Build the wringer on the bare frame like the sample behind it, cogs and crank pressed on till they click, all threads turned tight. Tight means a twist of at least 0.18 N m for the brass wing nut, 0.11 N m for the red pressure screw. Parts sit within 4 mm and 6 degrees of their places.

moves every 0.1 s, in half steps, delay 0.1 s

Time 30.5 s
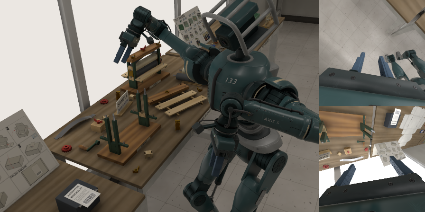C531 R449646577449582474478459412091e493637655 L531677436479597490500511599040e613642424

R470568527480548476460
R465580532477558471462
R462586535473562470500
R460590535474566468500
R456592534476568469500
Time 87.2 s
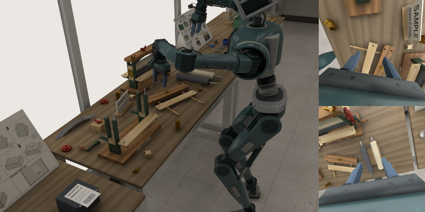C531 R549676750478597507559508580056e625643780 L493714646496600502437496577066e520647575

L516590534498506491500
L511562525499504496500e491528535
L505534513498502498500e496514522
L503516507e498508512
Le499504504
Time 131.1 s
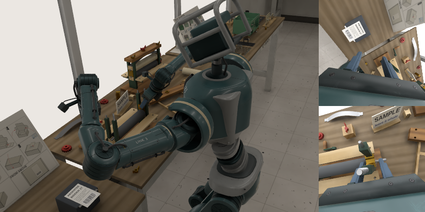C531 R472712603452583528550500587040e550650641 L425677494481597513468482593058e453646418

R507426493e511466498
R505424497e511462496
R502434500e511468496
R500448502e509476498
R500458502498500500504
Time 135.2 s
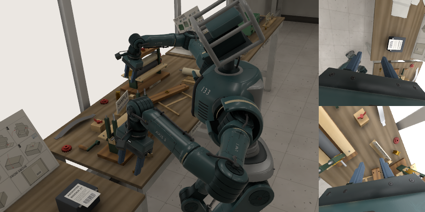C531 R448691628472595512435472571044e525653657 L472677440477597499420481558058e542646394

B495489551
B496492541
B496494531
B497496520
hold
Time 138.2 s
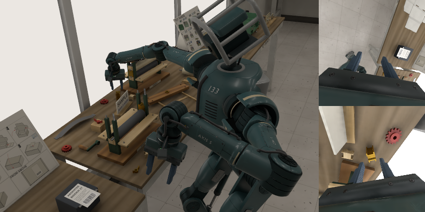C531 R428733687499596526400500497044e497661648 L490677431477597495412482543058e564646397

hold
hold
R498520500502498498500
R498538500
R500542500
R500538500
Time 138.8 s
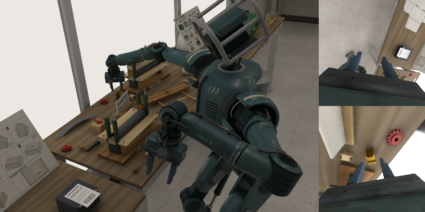C531 R428738687500596527400501496044e495664646 L490677431477597495412482543058e564646397

R500534500
R500528500
R500520500
R500512500500500500460
R500506500500500500460
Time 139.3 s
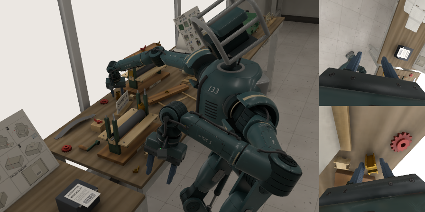C531 R428746687500596527400501496044e493667644 L490677431477597495412482543058e564646397

R500502500500500500461
hold
hold
hold
R500498500
R500482500
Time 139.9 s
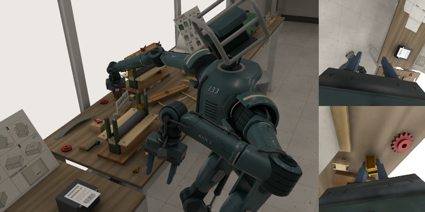C531 R428746687500596527400501496025e493668644 L490677431477597495412482543058e564646397

R500466500
R500460500
R500462500
R501458494500498500500
R502448488
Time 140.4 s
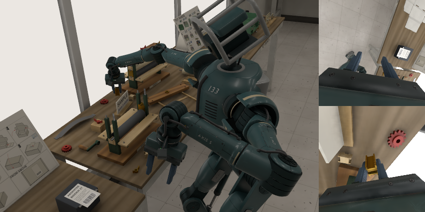C531 R428737687500596527400501495025e496663647 L490677431477597495412482543058e564646397

R504426482500496500500
R505410476500494500500
R508408463500492500500
R508418449500490500500
R512450429498484500500
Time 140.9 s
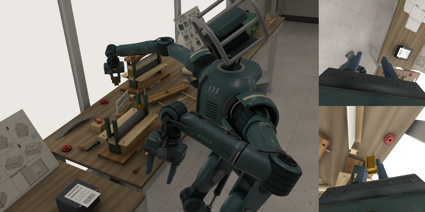C531 R429716680497596527401500490025e503657652 L490677431477597495412482543058e564646397

R517482416498482498500
R514496429498484498500
R508500453498490500500
R505502475498494500500
R503502486
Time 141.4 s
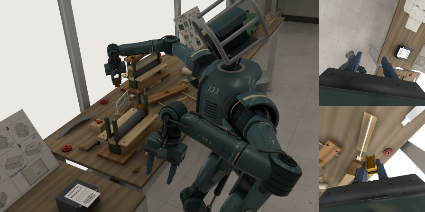C531 R432712663494596526403500477025e510657655 L490677431477597495412482543058e564646397

hold
hold
hold
B500500499
B500503494
B500507486
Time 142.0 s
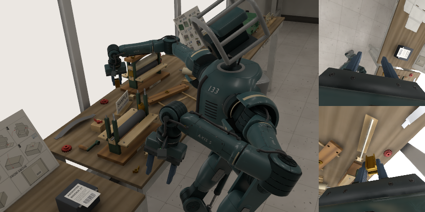C531 R433712663495597526403501477025e511657655 L489677431477597496412482544058e563646397

B500512475
B501518464
B501523455
B501526448
B502529441
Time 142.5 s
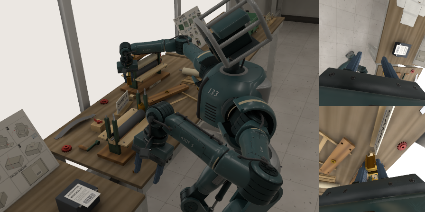C531 R455712670498596526400501491025e531657652 L478677433477597499419482556058e545646389

B502532434
B502534431
B502535428
B503536427
B503536426
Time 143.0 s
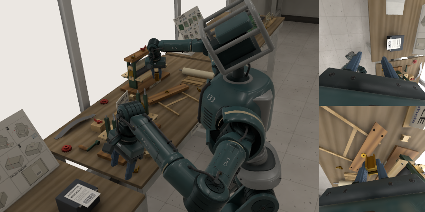C531 R498712677505597526402501518025e566657639 L457677442478597505437482576058e510646381

B503535429
B502533432
B502531436
B502527443
B501524450
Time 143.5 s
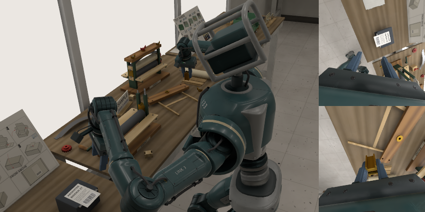C531 R538712672512596524409500542025e595657618 L439677455480597511458482589058e475646383

B501520459
B500516468
B500511478
B500505489
hold
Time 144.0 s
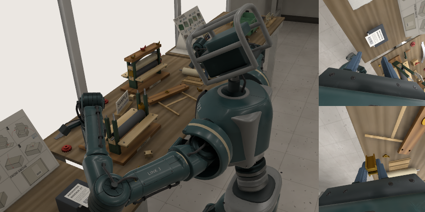C531 R555712667514596522415501552025e605657607 L433677462481597513468482593058e461646386

hold
hold
hold
R486506479500494500500
R470516455500488500500
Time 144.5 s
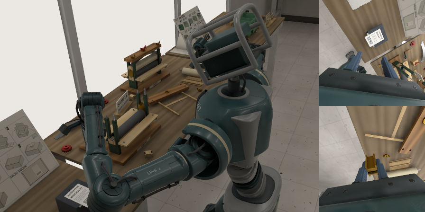C531 R554713665514597522414501550025e606657607 L433677462481597513468482593058e461646386

R453524431500482500500
R442528415500478502500
R436534403498476502500
R437534399498476500500
R436534401500476500500
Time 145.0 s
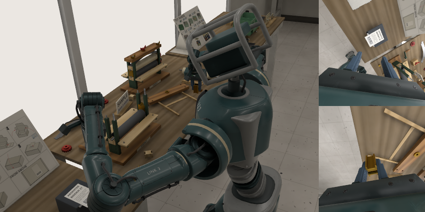C531 R538721642509597524405500532025e605658608 L433677462481597513468482593058e461646386

R435536399500474500500
R435536399500474500500e454498513 Le500500500
R434534403500474500500e444498515
R436532405502474500500e436502514
R441532406502476500500e431506510
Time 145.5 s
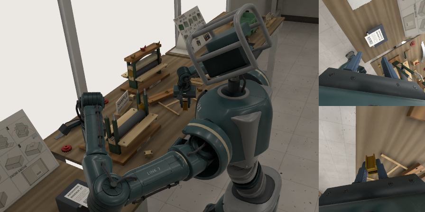C531 R520732615502596527400500507025e591659611 L433677462481597513468482593058e461646386

R454524427500482500500
R466518448500488500500
R479510471500492502500
R491502486
hold
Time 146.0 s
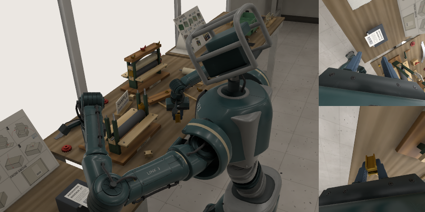C531 R512736602498596527400499497025e580661612 L433677462481597513468482593058e461646386

R500498498
hold
hold
R500522502
R500544502500498498500
R500546502
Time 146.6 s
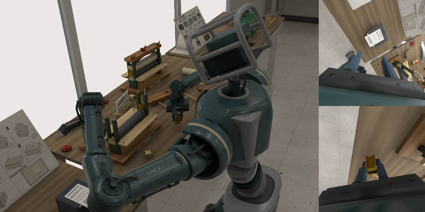C531 R512741602499596526400500496025e579663612 L433677462481597513468482593058e461646386

R498534502
R500522500
R502512498
hold
hold
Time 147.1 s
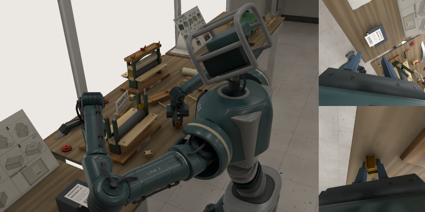C531 R512746602498596527400499496025e577664612 L433677462481597513468481593058e461646386

R500502500
R500500500500500500519
hold
R502498500
hold
R500496502
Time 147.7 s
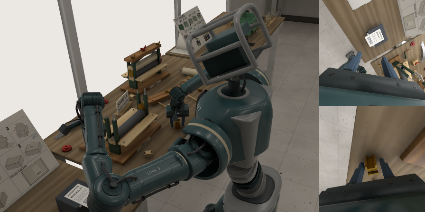C531 R512746602498596527400499496044e578664612 L433677462481597513468482593058e461646386

R500480500
R500460500
R500444500
R500438500
R500446500
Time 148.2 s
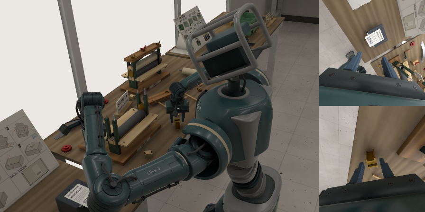C531 R512736602498596527400499496044e580661612 L433677462481597513468482593058e461646386

R500464500e504482501
R500480500
hold
hold
hold
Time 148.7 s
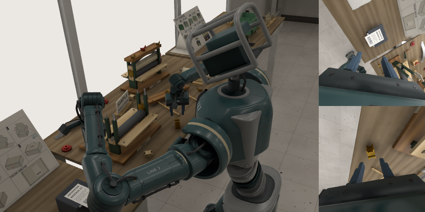C531 R512729602498596527400499496044e581658612 L433677462481597513468482593058e461645386

R498502500492500498503
R498504500480500498500
R500508498467500499500
R500508498457500499500
R502508498445500497500
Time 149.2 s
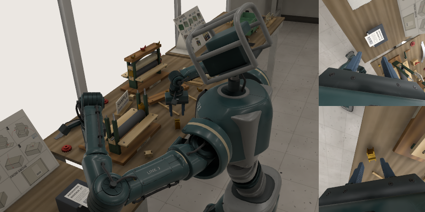C531 R512731602500600504400500496047e584659612 L433677462481597513468482593058e461645386

R501508496435500497500
R498506498431502498500
R498504498431500498500
R498500498439500500500
R498498498451500500500
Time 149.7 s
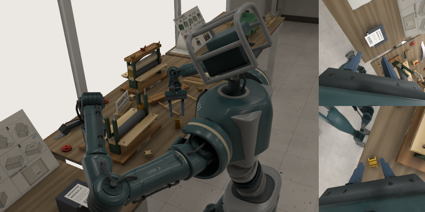C531 R512733601503584446400501496047e580665612 L433677462481597513468482593058e462645386

R500498500465500499500
R500500500478500498500
R500500500488500500500
hold
hold
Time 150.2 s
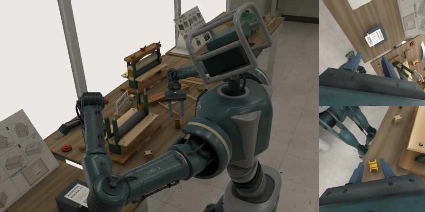C531 R512733601503571430400501496047e575668612 L433677462481597513468482593058e461645386

R500500500500500500500
hold
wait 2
R500518502
R500536502
R500540502
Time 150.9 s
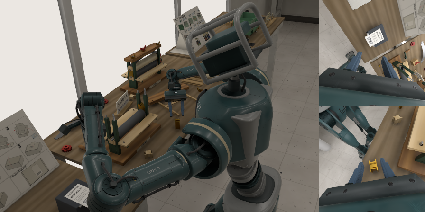C531 R512734602503571430400501496047e575669611 L433677462481597513468481593058e461645386

R500536502e486508499
R500524500
R500512500500500500460
R500506500500500500460
R500502500500500500460
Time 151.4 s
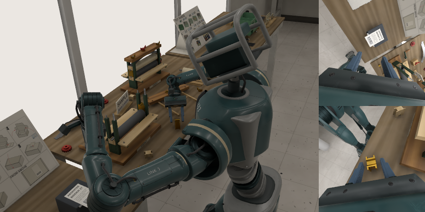C531 R512742602503571430400501496041e572672611 L433677462481597513468482593058e461646386

R500500500500500500463
hold
hold
R500496500
R500482500
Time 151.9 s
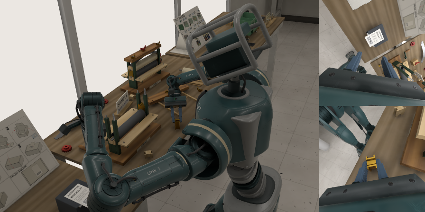C531 R512742602504571430400501496025e572672611 L433677462481597513468482593058e461646386

R500466500
R500462500
R500464500
R500478500
hold
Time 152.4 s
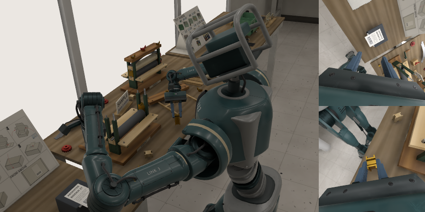C531 R512734602503571430400501496025e575668612 L433677462481597513468482593058e461646386

hold
R491474494502508498500
R480444486505514495500
R469414480509522494500
R462396474511528494500
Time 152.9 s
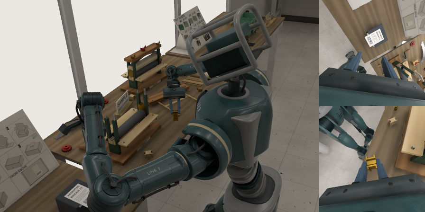C531 R508724599499574433400504506025e578664612 L433677462481597513468482593058e461646386

R459382471514530493500
R459382471512532492500e506452499
R459384471512532492500
R457386471512532492500
R450398465514540491500
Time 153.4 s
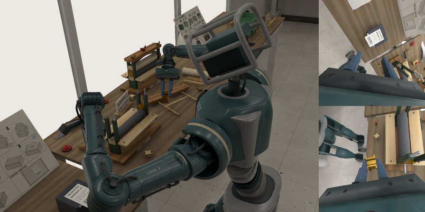C531 R496692591485583446407507536025e579652612 L433677462481597513468482593058e461646386

R439418457516550491500
R421452447518564493500
R410486441519574498500e451456488
R406500438516580503500e442450482
R405500436513582509500e430446473
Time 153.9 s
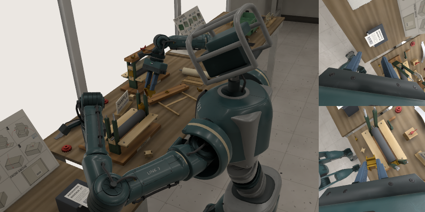C531 R477680579467590473439501579025e570642610 L433677462481597513468482593058e461646386

R408498439507580514500
R410498441505578517500
R410496441503576523500
R408496440502576529500
R417496444500568531500
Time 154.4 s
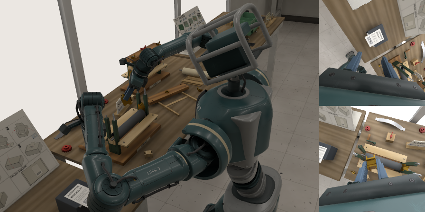C531 R450679559444582515516493599025e541626595 L433677462481597513468482593058e461646386

R432496453498556528500
R450496467500542522500
R464498478501530516500
R478498487500518510500
R491498494499508504500
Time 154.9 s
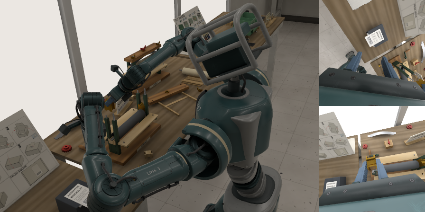C531 R437679550439571535550500587025e526624580 L433677462481597513468482593058e461646386

R498498498500504502500
hold
hold
R502520498
R503538495
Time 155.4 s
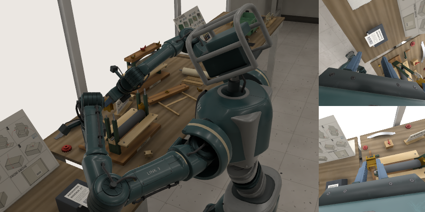C531 R437680550439571536551501586025e525625580 L433677462481597513468482593058e461646386

R503544495
R500538498
R500524500
R500512500
hold
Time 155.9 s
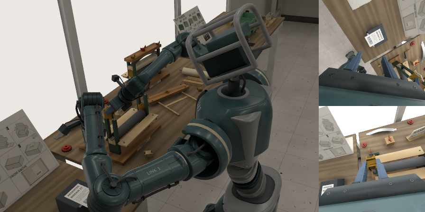C531 R437689549439571536551501586025e522629580 L433677462481597513468482593058e461646386

hold
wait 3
R502500500502500500500
R502502502
R502504502
R502506502500498502500
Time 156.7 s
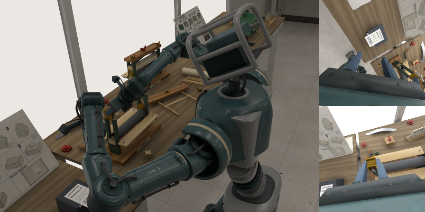C531 R437690550439570536551500586025e522629580 L433677462481597513468482593058e461646386

R500508500
R500506500e497498495
R500504500
hold
hold
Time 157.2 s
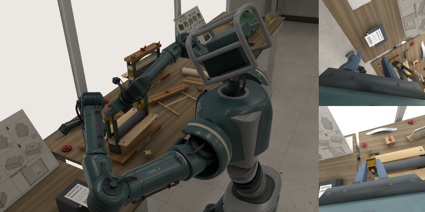C531 R437692550438570535550501586025e522630580 L433677462481597513468482593058e461646386

hold
R500514498
R499534496
R498548498
R500554500
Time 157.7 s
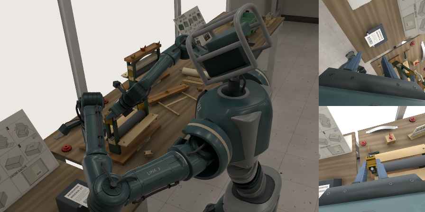C531 R437698549438570536550501586025e520633580 L433677462481597513468482593058e461646386

R500556500
R500554500e485526493
R500550500
R500540498
R500530500
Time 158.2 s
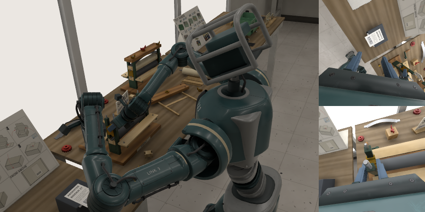C531 R437713549438570535550501586025e517641579 L433677462481597513468482593058e461646386

R500520500
R500514500
R500508500
hold
hold
R500502500500500500515
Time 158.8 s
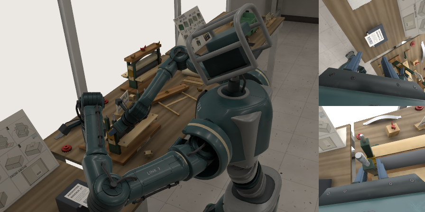C531 R437716549438570535550501586025e516643579 L433677462481597513468482593058e461646386

hold
hold
hold
R509492496
R521478488
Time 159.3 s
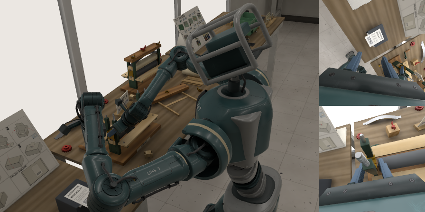C531 R437716549438570535550501586040e517643579 L433677462481597513468482593058e461646386

R533460480
R542450474e514458501
R542452476
R532464482
R522466492500500498528
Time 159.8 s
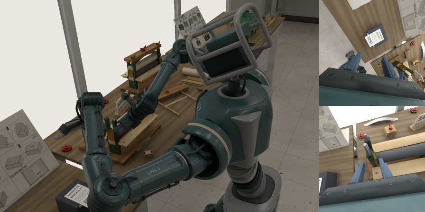C531 R447705543438570535550501586040e520634580 L433677462481597513468481593058e461646386

R514456509498502498500
R516434524497500495500
R521414537497500493500e555452530
R530412551496500491500e570454537
R541426570494500489500e582470549
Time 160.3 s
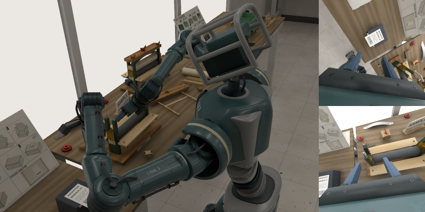C531 R452688549441573534550500586068e533624587 L433677462481597513468482593058e461646386

R549452590493500486500e590490557
R555478599491500484500e592508560
R558496604489500482500e591522555
R560502606489500482500e588528549
R560504608491500482500e584530540
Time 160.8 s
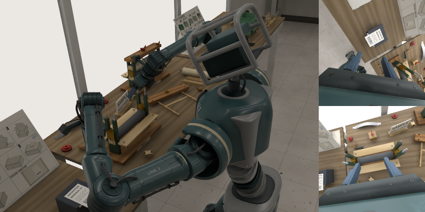C531 R466679575452583528550500586068e558627602 L433677462481597513468481593058e461646386

R560504608491500482500e578528530
R558504604491500484500e569528522
R560502606491502482500e562526517
R562502607491500482500e553522511
R560502604489500482500
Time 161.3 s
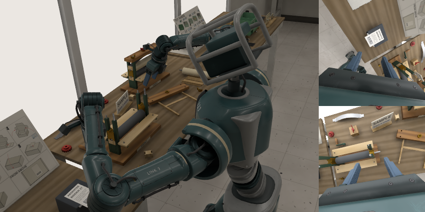C531 R483680605467592521551499586068e576634608 L433677462481597513468481593058e461646386

R557518599491500484500
R553542592493500484500
R545568581493500486500
R533590560494500491500
R522588541497500493500
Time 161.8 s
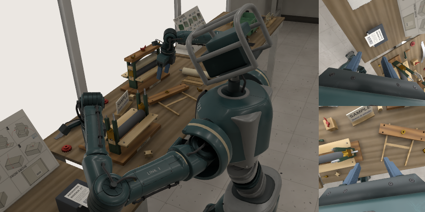C531 R497691630481597512550499586068e582642610 L433677462481597513468481593058e461646386

R517568528e504514503
R509542516500500498500e498506502
R504522509
R501510504
hold
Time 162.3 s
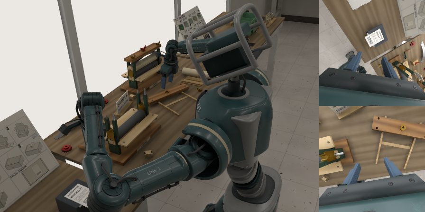C531 R501705636484598511550499586068e582645611 L433677462481597513468482593058e461646386

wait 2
B500499500
B501496500
B502493500
R500502500 B504489500
B505485500
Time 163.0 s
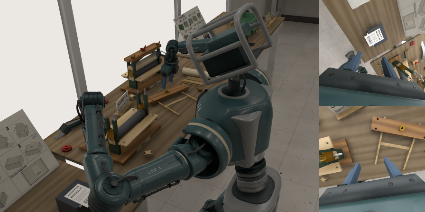C531 R501705638484598511550498586068e583645614 L434677464481597513468481593058e462646389

B506482500
B507479500
B508476500
B509473500
B509471500
